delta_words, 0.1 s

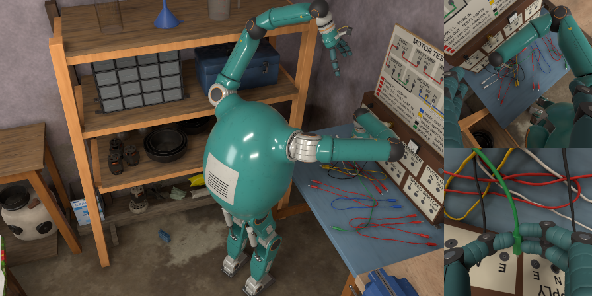R 685 1264 1429, 22 97 9, -62 7 78, 4, tips 0 -12 130, 12 9 131, -12 10 131. L 470 738 1349, 50 85 -15, -44 11 -89, 126, tips 0 75 145, 12 -74 147, -12 -74 147. Base. Camera 1350, 0 66 75, 100 0 0

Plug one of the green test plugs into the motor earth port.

R right 17 down 15 away 8 tipnear 1 cw 15 tipright 1 close 4t500512493i500491495m500489494 L right 0 B500500500
